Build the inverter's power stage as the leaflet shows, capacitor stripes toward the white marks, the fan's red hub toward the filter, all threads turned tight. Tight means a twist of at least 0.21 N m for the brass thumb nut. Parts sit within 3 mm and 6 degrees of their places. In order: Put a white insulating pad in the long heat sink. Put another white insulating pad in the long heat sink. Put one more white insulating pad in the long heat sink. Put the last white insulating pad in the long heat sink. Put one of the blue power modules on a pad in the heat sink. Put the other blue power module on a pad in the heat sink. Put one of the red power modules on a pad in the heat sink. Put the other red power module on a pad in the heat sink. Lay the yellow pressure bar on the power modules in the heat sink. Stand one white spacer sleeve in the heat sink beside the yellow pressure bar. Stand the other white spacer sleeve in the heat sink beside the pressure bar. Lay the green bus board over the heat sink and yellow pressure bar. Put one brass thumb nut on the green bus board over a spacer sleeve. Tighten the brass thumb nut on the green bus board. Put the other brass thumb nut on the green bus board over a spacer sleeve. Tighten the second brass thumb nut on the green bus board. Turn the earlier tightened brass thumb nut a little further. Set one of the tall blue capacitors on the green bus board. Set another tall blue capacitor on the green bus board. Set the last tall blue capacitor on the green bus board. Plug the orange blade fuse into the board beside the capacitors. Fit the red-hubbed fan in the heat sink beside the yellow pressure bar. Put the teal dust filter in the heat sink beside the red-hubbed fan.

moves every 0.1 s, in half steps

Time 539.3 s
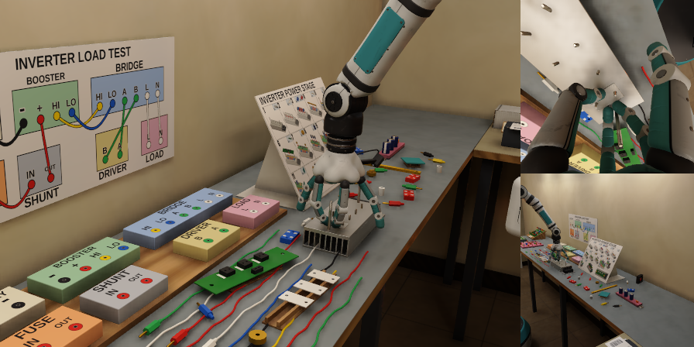C517 R547614546500600500454500411019t500482646i589471645m508515646r491515645l411471645e593471502

hold
hold
Rt500506497i502499499m499495497r501496498l498499499
Rt500502499i511496494m501498499r499498500l489496494
Rt500498500i513496492m503501500r497501501l487496492
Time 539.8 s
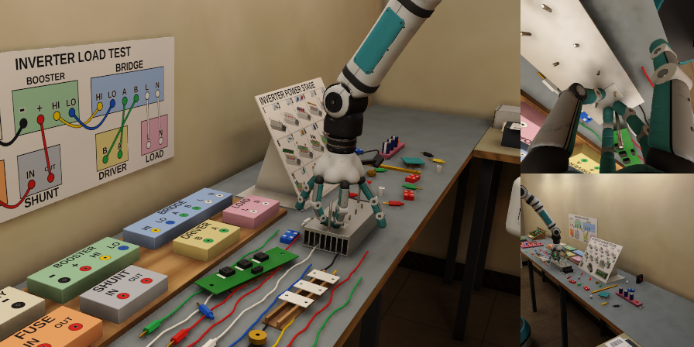C517 R547614546500600500454500411020t500482646i596469642m509515646r490516645l404469642e593472502

Rt500496501i516495489m504502501r497502502l484495489
Ri514495490m504502501r497502501l486495490
R502498499t500496502i511496491l489496491
Ri506498495l494498495
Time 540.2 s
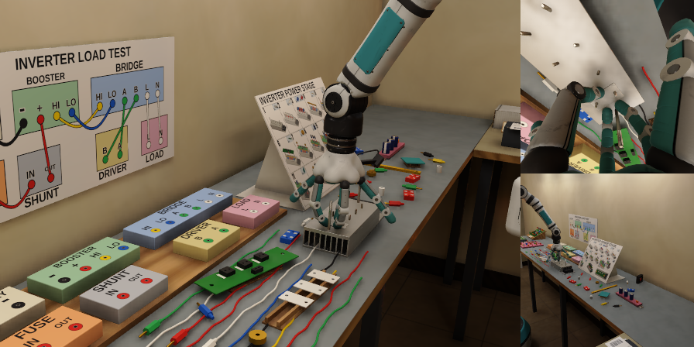C517 R547614546500600500454500411026t500479647i611464630m513517647r488517646l389464630e593472502

R502488499t500494500m503504500r497503500
R503466501t500493500r498503500
R503438501t500497500m501503500
R502414499m500501500
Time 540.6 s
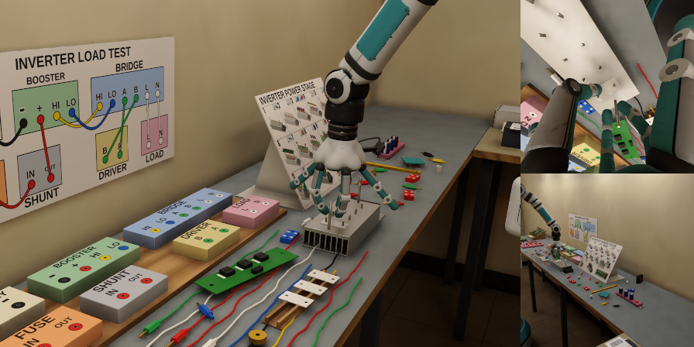C517 R547608546500600500454500411035t500473647i613463629m515520646r486520646l387463629e595467500

R493414492t500502500
R479430478
R461460460
R446488439
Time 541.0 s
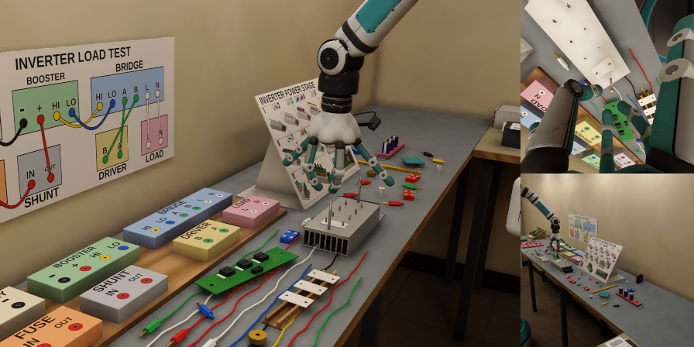C517 R541593540500600500454500411034t500475647i613463629m515520646r485520647l387463629e598460492

R441510422
R446522412498502501500
R462522403
R479512397501504502500
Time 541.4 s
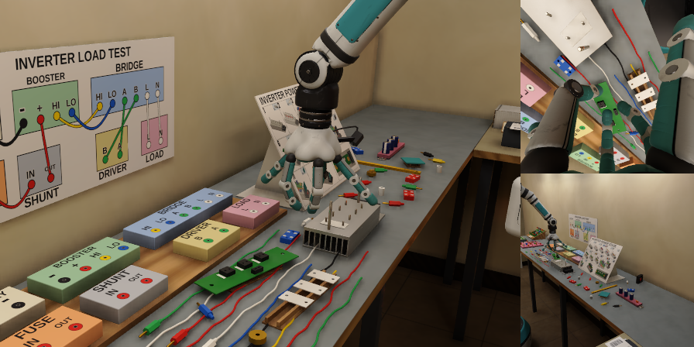C517 R530597520500600500453500412034t500475647i613463629m515520646r485520647l387463629e592461485

R493506393501506502500
R499512393498506501500
R496528396498506501500
R490544403
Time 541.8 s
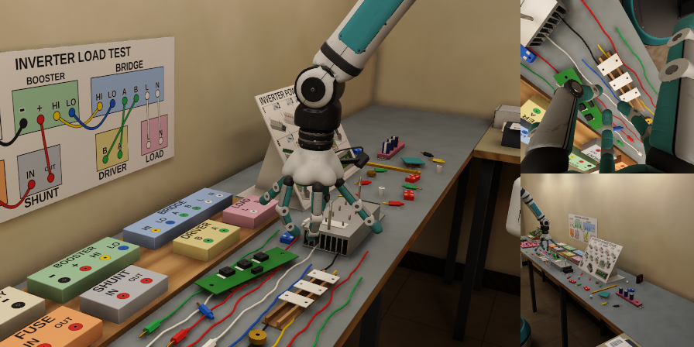C517 R529602497500600500449500414034t500475647i613463629m515520646r485520647l387463629e589459475

R485556412500504500500
R480560422498506501500
R480552439498504501500
R485538456
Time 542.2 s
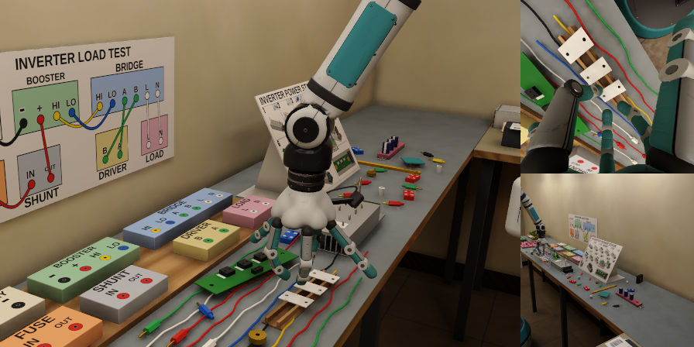C517 R525613483500600500447500415034t500475647i613463629m515520646r485520647l387463629e580465469

R494522474
R498508490
hold
hold
hold
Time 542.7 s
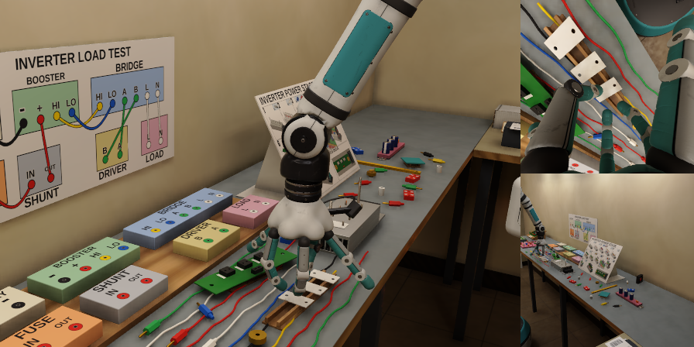C517 R524616479500600500447500415034t500475647i613463629m515520646r485520647l387463629e578468468

R504512500500502500500
R504526500
R504528500
R502522499
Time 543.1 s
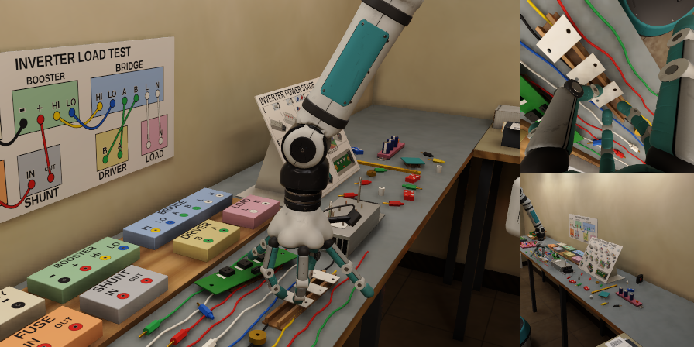C517 R524621480500600500446500416034t500475647i613463629m515520646r485520647l387463629e575471468

R502512499
hold
hold
Rt500504500m498498500r502498500
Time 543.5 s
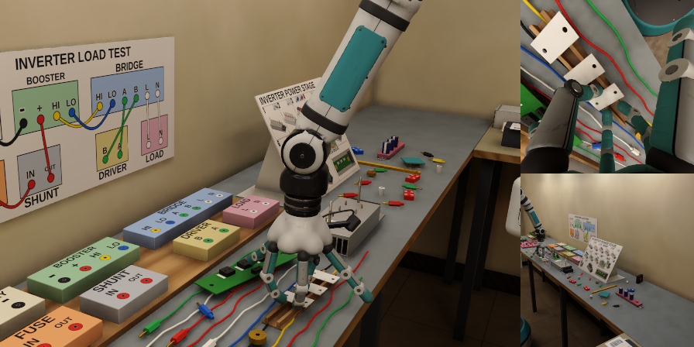C517 R524622479500600500446500416033t500475647i613463629m515520646r486520646l387463629e574472469

Rt500507500m496495500r504495500
Rt500510500m494492500r506492500
Rt500510500m494491500r506491500
R504500500t500506500m500501500r499500500
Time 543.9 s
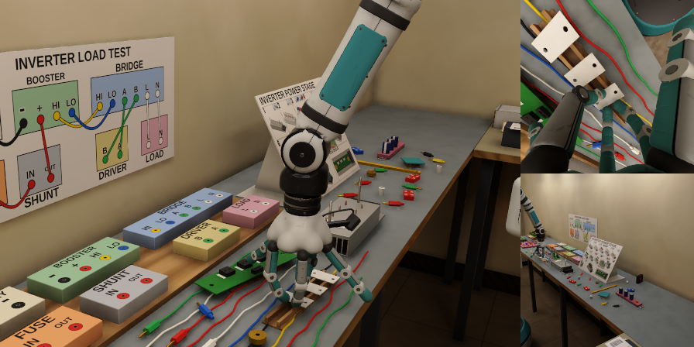C517 R524622479500600500446500416020t500483648i613463629m511515648r490515648l387463629e575471468

Rt500503498m499497498r501497498
Rt500506495i498501502m497495496r503495496l502501502
Rt500508494i494502505m495491495r505491495l506502505
Ri493502506l507502506
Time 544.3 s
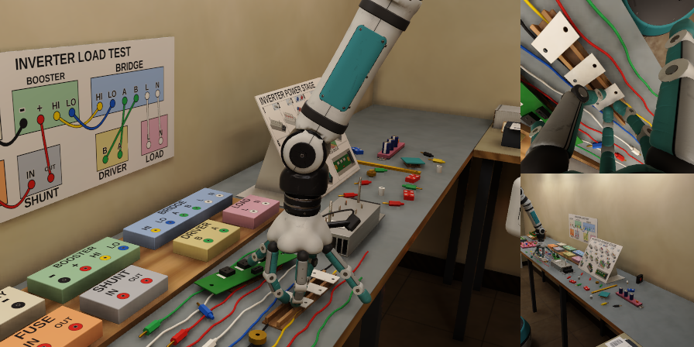C517 R524622480500600500446500416020t500483647i611464631m510516647r490516647l389464631e575472468

Ri494502505l506502505
Ri494502505l506502505
Ri494502505l506502505
Ri494502504l506502504
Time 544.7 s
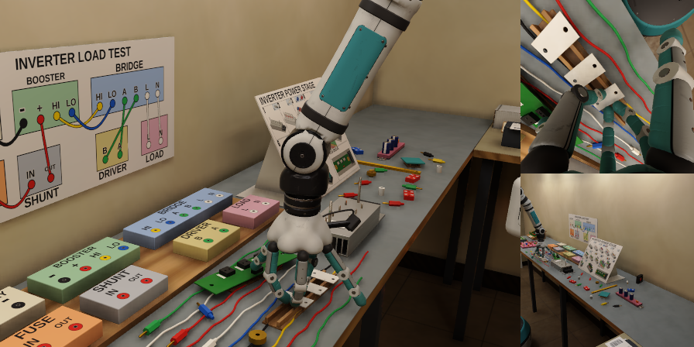C517 R524622480500600500446500416019t500483647i602467638m508516647r491516647l397467638e575472468

R507490502
R511470506
R518448519i495502503l505502503
R528432534i494502503l506502504
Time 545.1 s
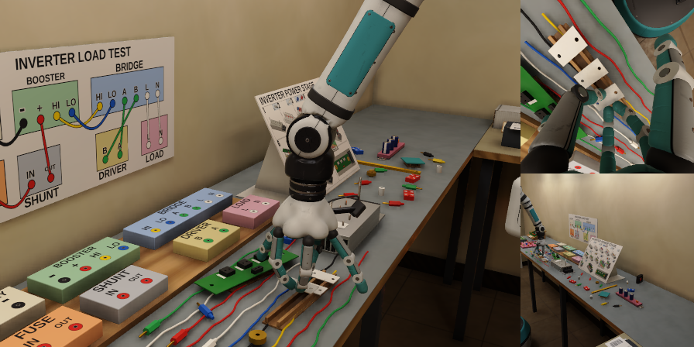C517 R526615482500600500446500416019t500483647i597469642m508516647r491516647l403469641e578467469

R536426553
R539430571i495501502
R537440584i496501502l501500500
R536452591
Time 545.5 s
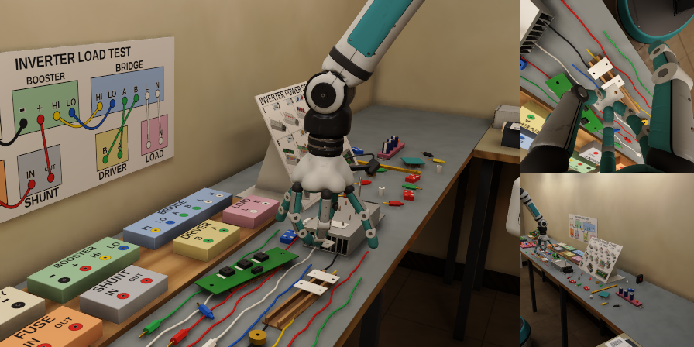C517 R534601498500600499446499416019t500483647i590470644m508516647r492516647l407470644e590458474

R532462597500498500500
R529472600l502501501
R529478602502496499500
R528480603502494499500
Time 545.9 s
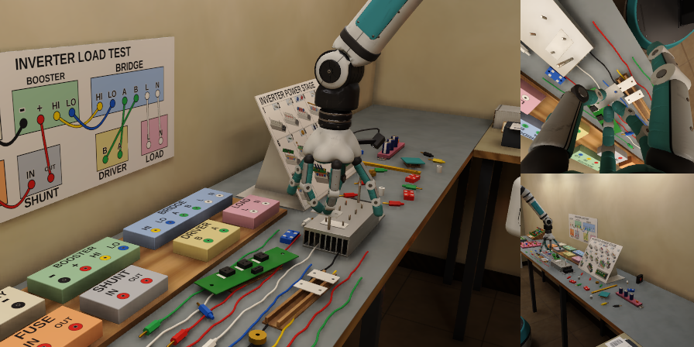C517 R540595520500600499448499414010t500488644i589471645m507512645r493512645l409470644e597456482

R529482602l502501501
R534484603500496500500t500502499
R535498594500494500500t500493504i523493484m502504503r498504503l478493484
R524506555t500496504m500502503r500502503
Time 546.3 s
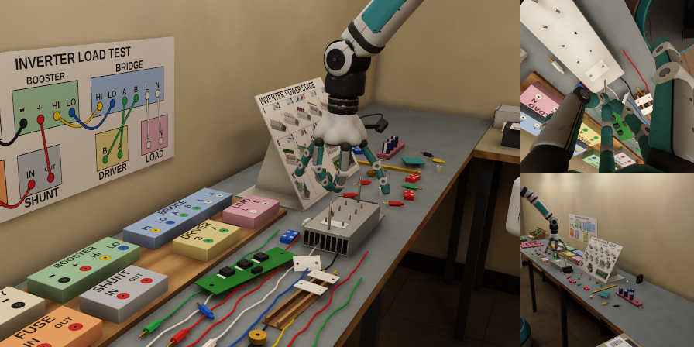C517 R546594541500600499451499413009t500488644i601467638m508510645r492510645l399467638e600459492

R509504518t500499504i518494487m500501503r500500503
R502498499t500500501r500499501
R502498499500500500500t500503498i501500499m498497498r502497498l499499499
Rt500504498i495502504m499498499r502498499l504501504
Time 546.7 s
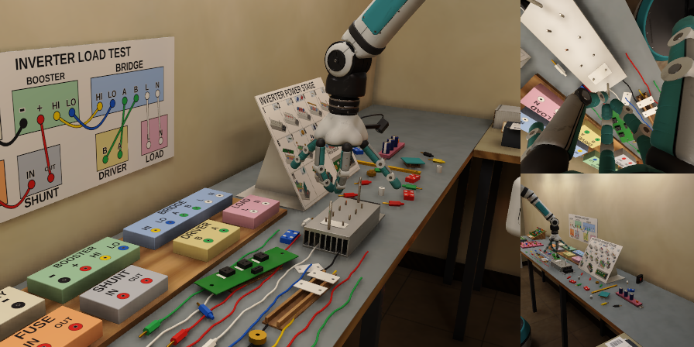C517 R546594542500600499452499412006t500490645i612464630m507509646r493509646l388464630e600460493

Rt500510498i476509517m499499500r502499500l518507515
Rt500524493i447520526m504508507r497508507l554522527
Rt500529488i429527521m509514510r497509507l573530522
Ri436524509m504506506r495512507l564526511
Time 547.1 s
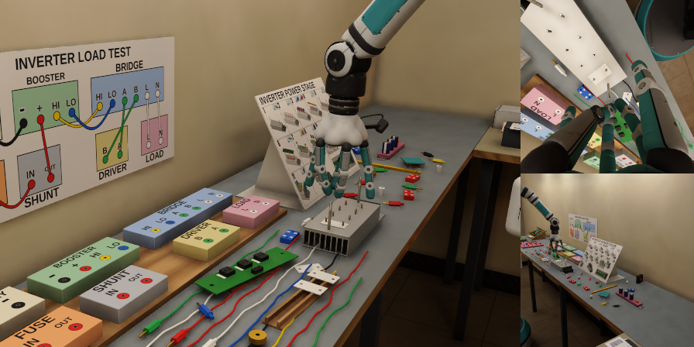C517 R546594542500600499452499413024t500516637i554486657m514520655r490517653l446488657e600460493

Ri460515500r498505503l540516500
Rt500506496m499500500
Rt500502498i493502498m500501500r501499499l509503498
Rt500495504i487502490m499498493r502495493l514502490
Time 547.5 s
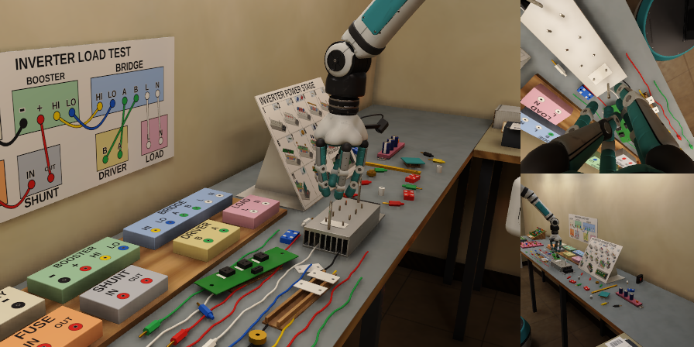C517 R546594542500600499452499413031t500524631i525496654m513519655r489520654l474498655e600460493

Rt500485510i494499476m499497477r501494477l507497476
Rt500478514i502496461m502501461r497499461l498494461
Rt500485509i509495467m505508463r495507462l491493467
Rt500489507m503508476r497509475
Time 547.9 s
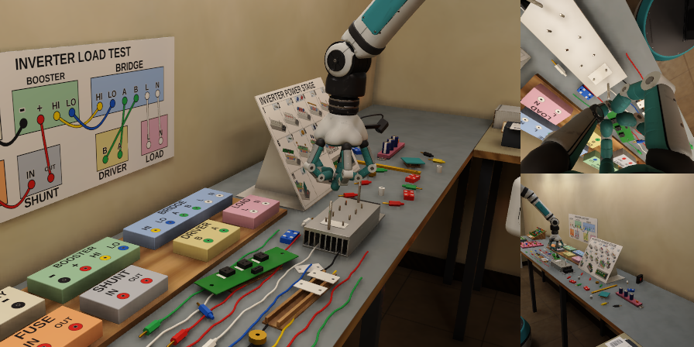C517 R546594542500600499452499413017t500505644i521494614m514518614r487517613l478494615e600460493

Rt500493504i505498494m502505493r497506493
Ri503498497m502502497r498503498l497499497
Rt500496502i502499497m501501498l498499496
R500496496
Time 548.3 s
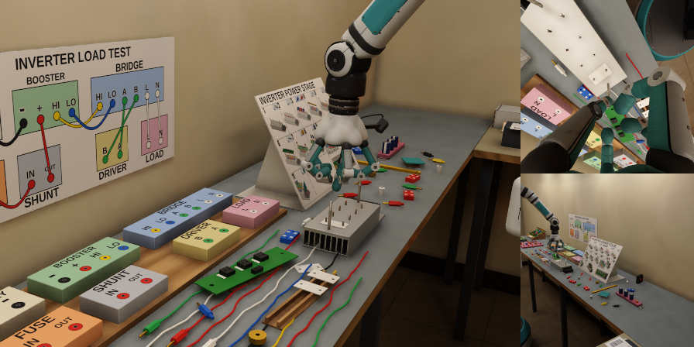C517 R546594542500600499452499413020t500500647i525492609m516521608r485522609l475492609e600460493

R496490489
R487494477
R478510461500498500500
R475530447500496500500
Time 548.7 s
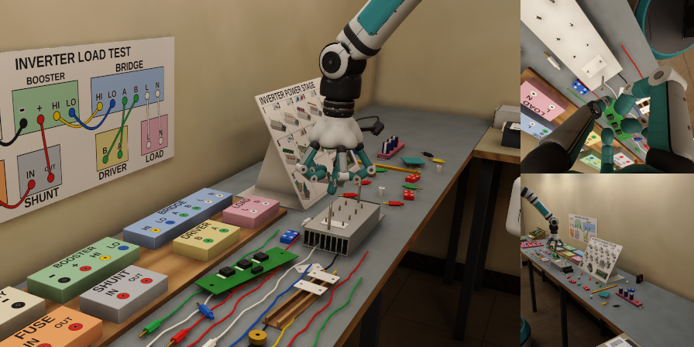C517 R542595535500600499452499412020t500500647i526492609m516522608r484522609l474492608e598460491

R476546439503496501500
R478560438503496501500
R476568445500496500500
R476570456500496500500
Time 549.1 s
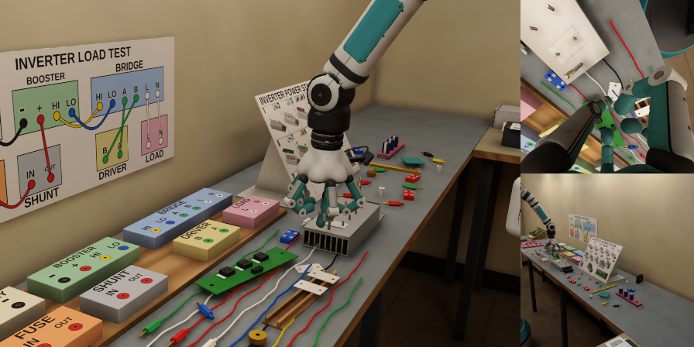C517 R537607524500600500455500411020t500500647i526492609m516522608r484522609l474492608e590464489

R476566462
R481554467501498502500
R488538475
R494522485
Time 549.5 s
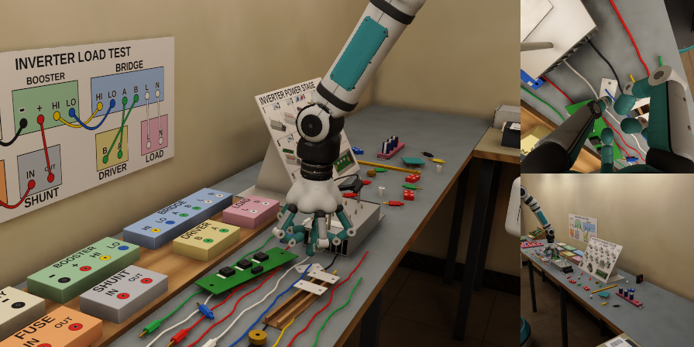C517 R533620517500600500456500410020t500500647i526492609m516522608r484522609l474492608e582472488

hold
hold
hold
R502504499
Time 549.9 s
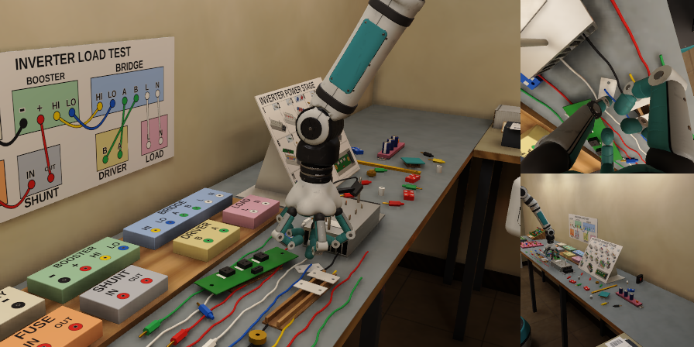C517 R532621516500600500456500410020t500500647i526492609m516522608r484522609l474492608e581473488

R502510499
R503512501
R503510501
R504510500
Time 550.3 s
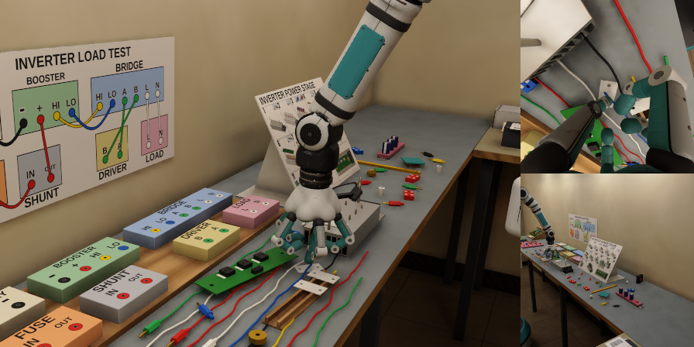C517 R532623516500600500456500410020t500500647i526492609m516522608r484522609l474492608e580474489

R504510499
hold
hold
hold
R503500501
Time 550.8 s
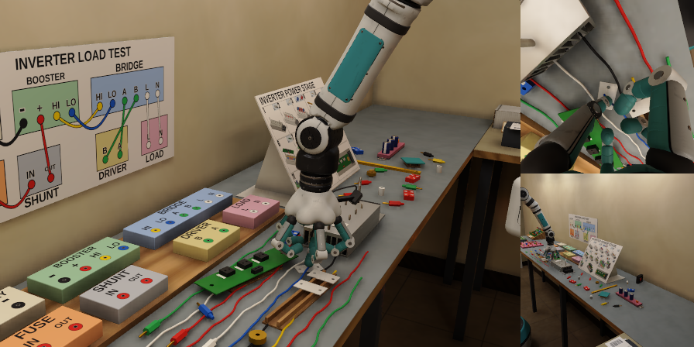C517 R532625516500600500456500410020t500500647i526492609m516522608r484522609l474492608e580475489

R503504501
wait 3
R503500501
R503502501
hold
hold
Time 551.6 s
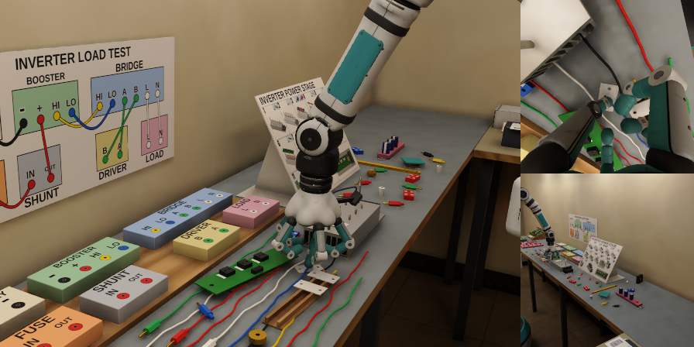C517 R533625517500600500456500410020t500501646i526492609m516522608r484522609l474492608e579476490

hold
Rt500498501
hold
R508500499
R520502501
R531502503t500497501
R534500504
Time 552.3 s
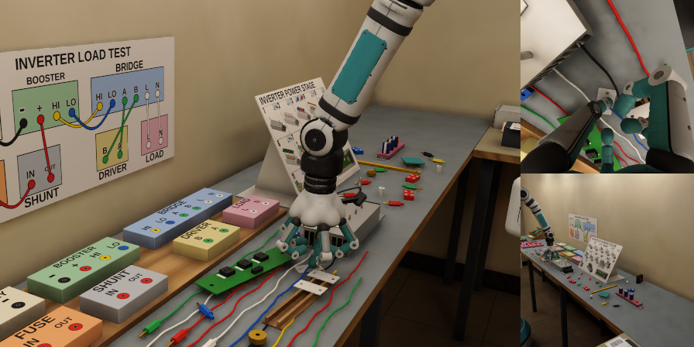C517 R535626517500600500456500410021t500502645i526492609m516522608r484522609l474492608e581475490

R533500502t500496502
R533502502
R529502502
hold
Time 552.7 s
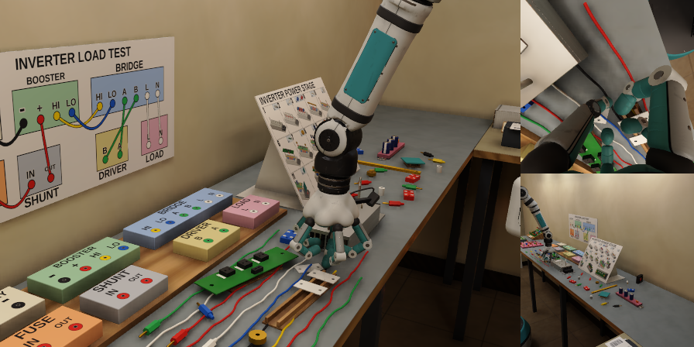C517 R542626517500600500456500410020t500500646i526492609m516522608r484522609l474492608e583473491

Rt500499501
hold
hold
R502492499
R503482501
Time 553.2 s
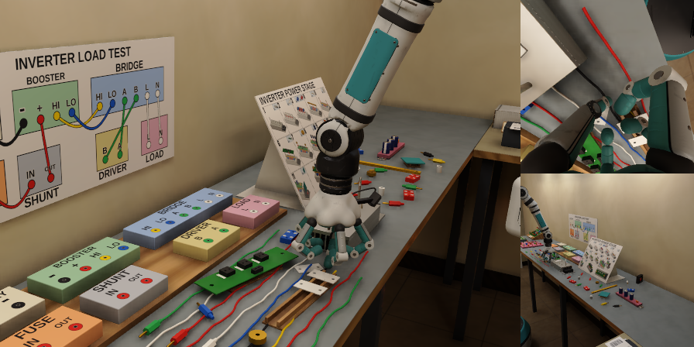C517 R542625518500600500456500410020t500499647i526492609m516522608r484522609l474492608e583473491

R503466501
R503456501t500501500
R502468499
Rt500501499
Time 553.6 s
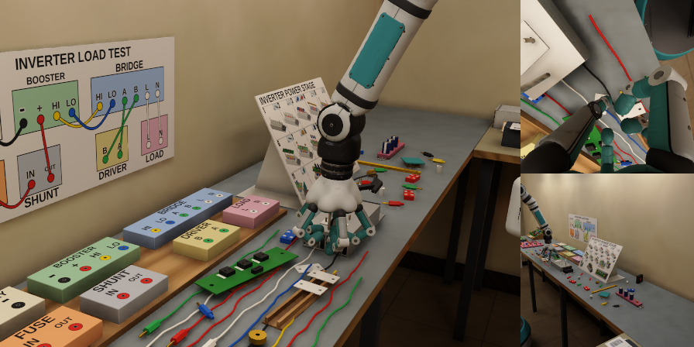C517 R542618518500600501456500410020t500500647i526492609m516522608r484522609l474492608e586468489

hold
hold
R492496497498524501500
R483492494498550501500
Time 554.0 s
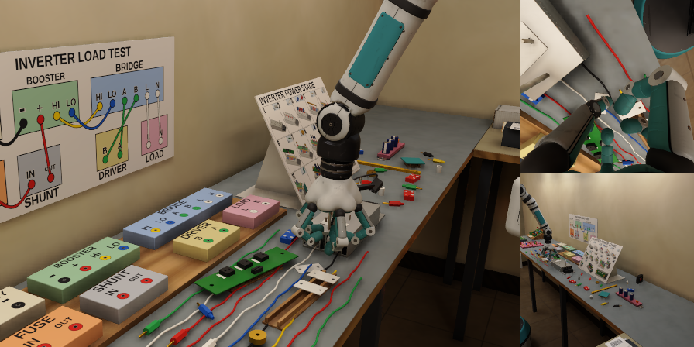C517 R541618517500600500450500413020t500500646i526492609m516522608r484522609l474492608e586468489

R477494492499560498500
R479496491500562500500
R483498489500562500500
R486498491500562500500
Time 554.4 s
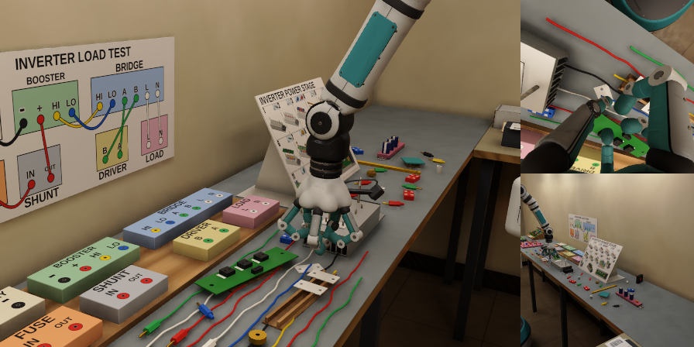C517 R536618515500600500417500445020t500500646i526492609m516522608r484522609l474492608e584469488

R487498490500560500500
R487500490500560500500
R489500487500562500500
R489500487500562500500
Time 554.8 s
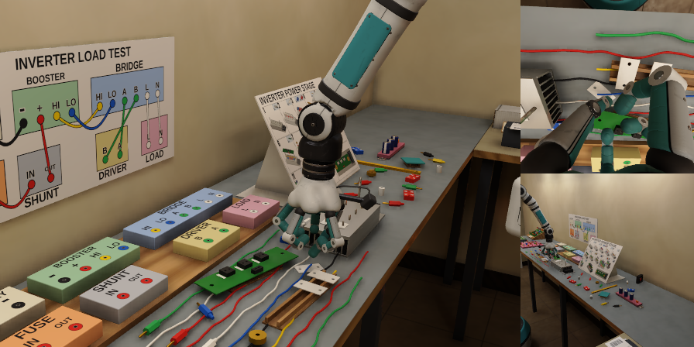C517 R533618513501600500401500487020t500500646i526492609m516522608r484522609l474492608e582470486

R489500489500562500500
R489502489500562500500
R487502490500560500500
R487502490500560500500
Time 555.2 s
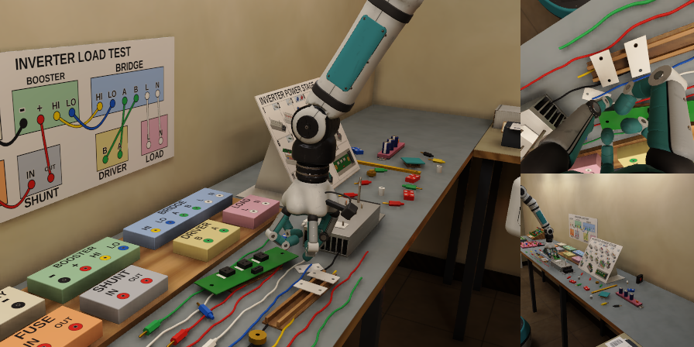C517 R530619511501600500406501533020t500500646i526492609m516522608r484522609l474492608e581471485

R487502494500562500500
R484504498501562502500
R484504504501562502500
R487504511500560500500
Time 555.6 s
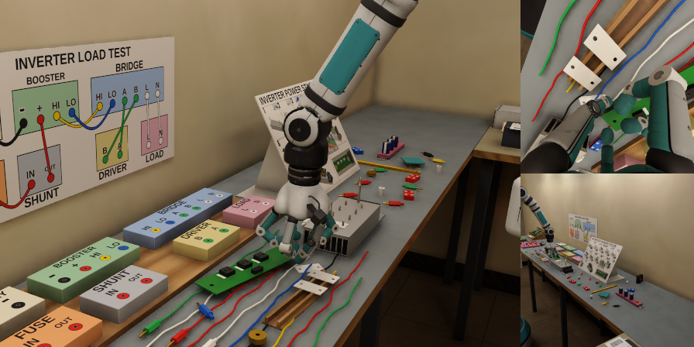C517 R526620510500600500430501572020t500500646i526492609m516522608r484522609l474492608e579473485

R488502520500558500500
R493502520500554500500
R497500514500534500500
hold
